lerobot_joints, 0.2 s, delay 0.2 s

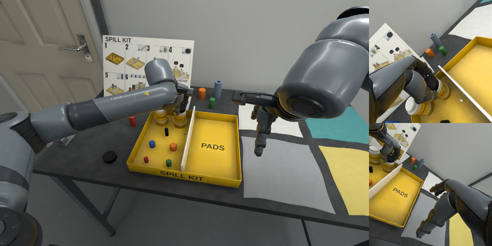R joints 74 61 -46 122 -114 97 -110, 462 -61 215, 0 0 -100, 100 0 0, 96, tips 17 -13 122, 29 106 123, 6 107 125, -18 107 121. L joints 49 63 -49 110 46 -69 55, 639 199 94, 2 -1 -100, -100 4 -2, 37, tips 15 -19 123, 26 -72 124, 6 -73 124, -14 -67 121. Torso joints 612. Base. Head 17 43. Camera 125 24 522, 70 22 -68, 30 -95 0
{"right_j1.pos": 74.4, "right_j2.pos": 61.3, "right_j3.pos": -45.8, "right_j4.pos": 121.9, "right_j5.pos": -113.7, "right_j6.pos": 96.6, "right_j7.pos": -110.0, "right_grip.pos": 100, "right_thumb_x.pos": 16.8, "right_thumb_y.pos": -12.7, "right_thumb_z.pos": 121.9, "right_index_x.pos": 29.1, "right_index_y.pos": 105.9, "right_index_z.pos": 123.5, "right_middle_x.pos": 5.6, "right_middle_y.pos": 107.0, "right_middle_z.pos": 124.6, "right_ring_x.pos": -18.0, "right_ring_y.pos": 106.8, "right_ring_z.pos": 121.1, "left_j1.pos": 48.5, "left_j2.pos": 62.9, "left_j3.pos": -49.4, "left_j4.pos": 110.1, "left_j5.pos": 46.4, "left_j6.pos": -68.6, "left_j7.pos": 55.4, "left_grip.pos": 38, "left_thumb_x.pos": 15.0, "left_thumb_y.pos": -19.0, "left_thumb_z.pos": 123.1, "left_index_x.pos": 25.8, "left_index_y.pos": -71.7, "left_index_z.pos": 124.1, "left_middle_x.pos": 5.6, "left_middle_y.pos": -73.1, "left_middle_z.pos": 123.7, "left_ring_x.pos": -14.3, "left_ring_y.pos": -66.5, "left_ring_z.pos": 120.9, "t1.pos": 611.6, "forward.pos": 0.0, "left.pos": 0.0, "turn_left.pos": 0.0, "pan.pos": 17.3, "tilt.pos": 43.4}

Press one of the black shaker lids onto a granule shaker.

{"right_j1.pos": 74.5, "right_j2.pos": 61.1, "right_j3.pos": -45.9, "right_j4.pos": 121.5, "right_j5.pos": -113.7, "right_j6.pos": 96.5, "right_j7.pos": -110.2, "right_grip.pos": 100, "right_thumb_x.pos": 16.8, "right_thumb_y.pos": -12.7, "right_thumb_z.pos": 121.9, "right_index_x.pos": 29.1, "right_index_y.pos": 105.9, "right_index_z.pos": 123.5, "right_middle_x.pos": 5.6, "right_middle_y.pos": 107.0, "right_middle_z.pos": 124.6, "right_ring_x.pos": -18.0, "right_ring_y.pos": 106.8, "right_ring_z.pos": 121.1, "left_j1.pos": 48.3, "left_j2.pos": 62.4, "left_j3.pos": -50.0, "left_j4.pos": 109.5, "left_j5.pos": 46.3, "left_j6.pos": -68.6, "left_j7.pos": 55.2, "left_grip.pos": 23, "left_thumb_x.pos": 19.3, "left_thumb_y.pos": -45.6, "left_thumb_z.pos": 116.4, "left_index_x.pos": 24.9, "left_index_y.pos": -57.2, "left_index_z.pos": 120.7, "left_middle_x.pos": 5.6, "left_middle_y.pos": -63.7, "left_middle_z.pos": 121.7, "left_ring_x.pos": -14.5, "left_ring_y.pos": -66.4, "left_ring_z.pos": 120.9, "t1.pos": 610.8, "forward.pos": 0.0, "left.pos": 0.0, "turn_left.pos": 0.0, "pan.pos": 17.3, "tilt.pos": 43.4}
